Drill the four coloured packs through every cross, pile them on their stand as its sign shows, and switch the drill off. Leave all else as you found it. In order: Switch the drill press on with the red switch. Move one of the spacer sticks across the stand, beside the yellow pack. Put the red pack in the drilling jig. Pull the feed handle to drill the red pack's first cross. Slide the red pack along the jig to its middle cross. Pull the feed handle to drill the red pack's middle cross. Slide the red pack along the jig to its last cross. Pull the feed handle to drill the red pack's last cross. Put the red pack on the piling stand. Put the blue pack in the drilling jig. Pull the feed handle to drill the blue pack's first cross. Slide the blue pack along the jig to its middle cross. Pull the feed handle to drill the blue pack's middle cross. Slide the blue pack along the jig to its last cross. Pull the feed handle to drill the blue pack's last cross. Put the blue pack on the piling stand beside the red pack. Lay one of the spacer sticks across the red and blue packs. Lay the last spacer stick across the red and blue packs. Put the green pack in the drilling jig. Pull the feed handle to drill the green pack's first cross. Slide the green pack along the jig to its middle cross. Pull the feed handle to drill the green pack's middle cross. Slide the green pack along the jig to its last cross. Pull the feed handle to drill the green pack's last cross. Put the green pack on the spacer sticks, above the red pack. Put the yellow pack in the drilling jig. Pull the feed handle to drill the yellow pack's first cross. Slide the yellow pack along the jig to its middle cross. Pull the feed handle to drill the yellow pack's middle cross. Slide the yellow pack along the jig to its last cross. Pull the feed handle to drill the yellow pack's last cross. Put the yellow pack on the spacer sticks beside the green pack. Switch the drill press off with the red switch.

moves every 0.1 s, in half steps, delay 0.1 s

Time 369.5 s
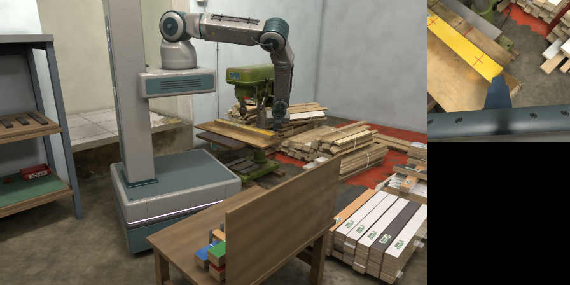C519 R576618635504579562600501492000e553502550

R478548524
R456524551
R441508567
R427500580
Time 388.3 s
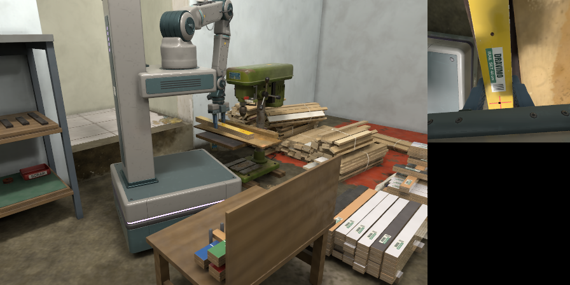C519 R506617650503600496581500559040e511471659

R569486408499512498500e586490425
R566488405499514498500
R561488401500514500500
R554488399498516501500
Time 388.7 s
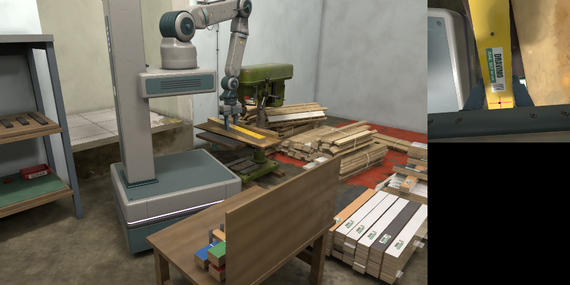C519 R521615631503600496585500552040e531470643

R548488394497518500500
R541490391499520498500
R533490390499522498500
R529492388500524500500e550496377
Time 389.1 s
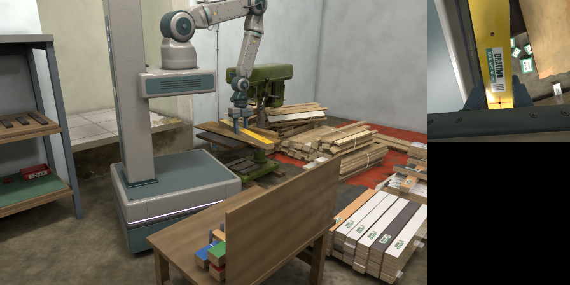C519 R531613610502600495591500541040e545468623

R519492386500524500500
R513494385500526500500
R505494386497528500500
R499494386497528500500
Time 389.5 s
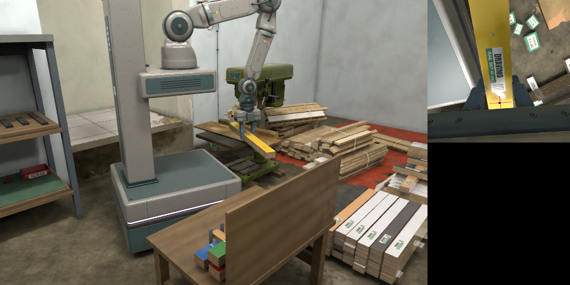C519 R535612587501600496597500525040e554468597

R492494383499528498500
R488496384500528500500
R486496385498530501500e483496365
R486496385498530501500e473494368
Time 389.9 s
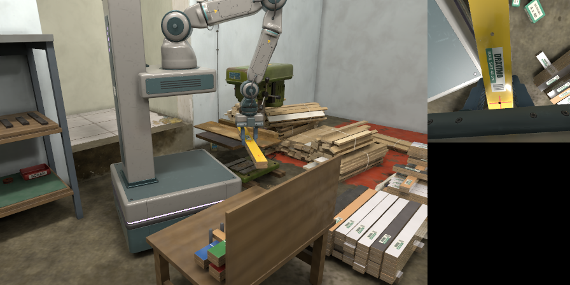C519 R534611563500600495600500505040e555468571

R486496385499530498500e464492376
R486496385499528498500e457490383
R486496385498528501500e451492392
R488496384498528501500e443492395
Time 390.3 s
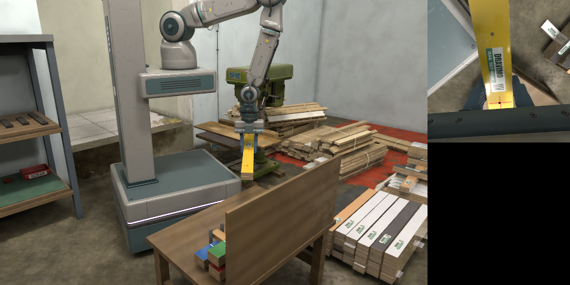C519 R531611539499600495599500483040e547466544

R486496385500530500500e439494403
R486496385499530498500
R486496385497530500500
R487496387497530500500
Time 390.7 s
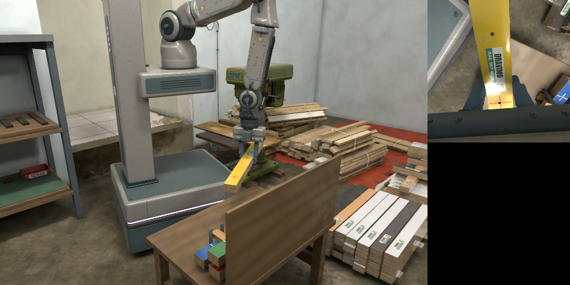C519 R528611516498600496593500463040e535465523

R487496387500528500500
R489496386500528500500
R492500383498528501500
R499504386497526500500
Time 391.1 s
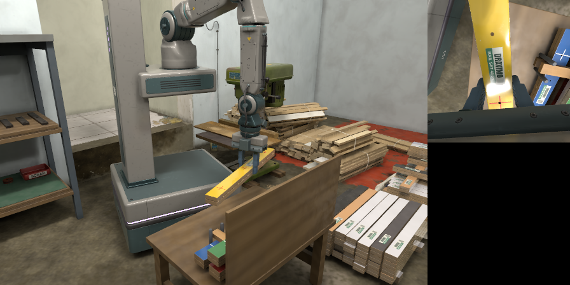C519 R525610489497600496582500442040e517466505

R509510388499524498500
R519512388499522498500
R527516392498518501500e481562474
R529522403498514501500e492570483
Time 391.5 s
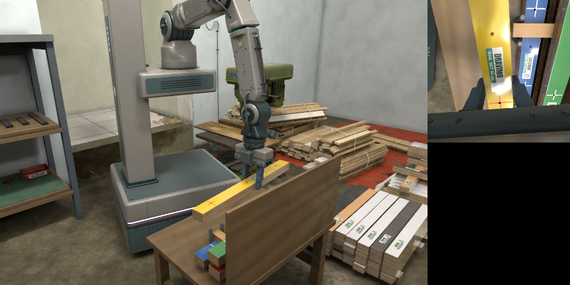C519 R527612468497600497572500430040e509473498

R524538432497510500500e500574490
R513552460497506500500e501572494
R504554485e502562496
R502542496
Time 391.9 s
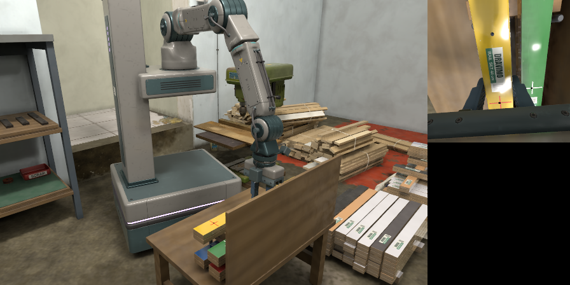C519 R531622453496600496566500425040e508491496

R501524502
hold
hold
hold
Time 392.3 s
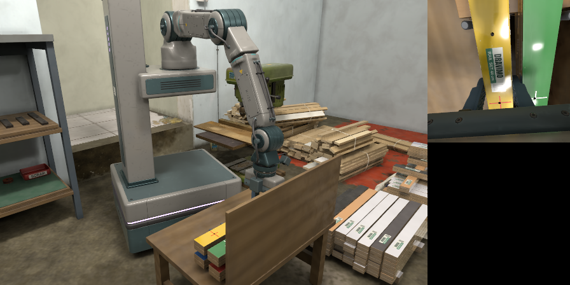C519 R531626453496600496566500425040e508494496

hold
hold
hold
hold
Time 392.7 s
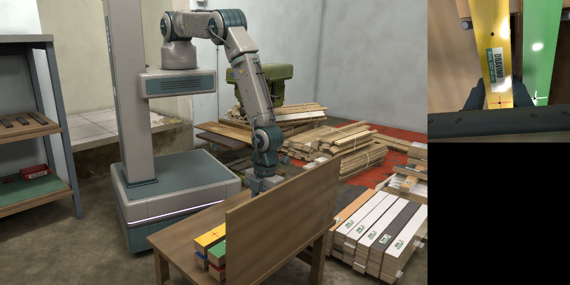C519 R531626453496600496566500425040e508494496

hold
hold
hold
R500498500
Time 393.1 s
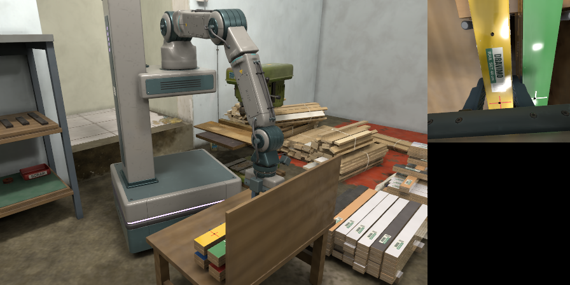C519 R531626453496600496566500425040e508494496

hold
hold
hold
R500500500500500500510
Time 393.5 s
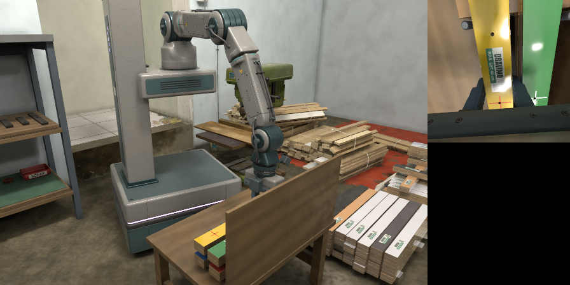C519 R531626453496600496566500425040e508494496

R500500500500500500506
R500496500
R500470500
R500438503502502499500
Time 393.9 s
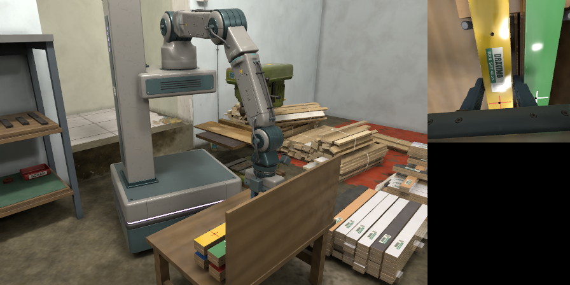C519 R531626453496600496566500425046e508494496

R499416518503508498500
R497414540505514496500
R498430554504518495500
R498450557504520495500
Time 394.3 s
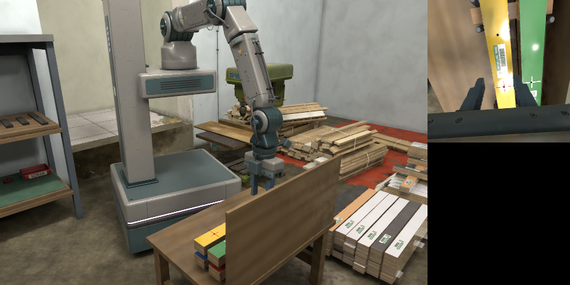C519 R531609458498600498561500421046e507473497

R499474538
R499488516
R500498503503502500500
R500500500
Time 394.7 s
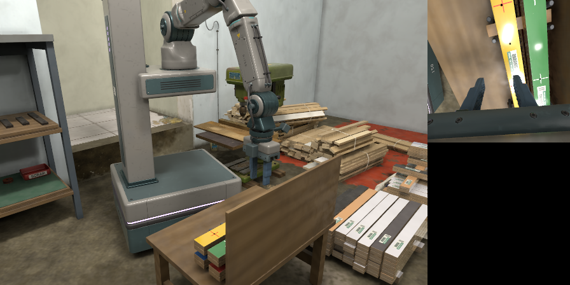C519 R531604465500600499555499416046e507468499

hold
hold
hold
hold
